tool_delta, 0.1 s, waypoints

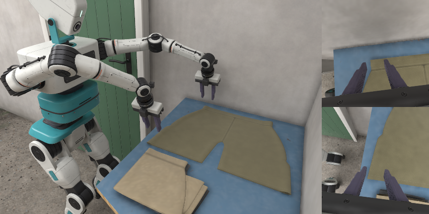R -32 643 931, 16 94 31, 89 0 -46, 50. L 279 643 1249, 16 94 30, 89 0 -46, 50. Base. Camera 1533, 0 50 87, 100 -1 0

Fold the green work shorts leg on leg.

R492501518500500499500 L493500518500500499500 B500500500
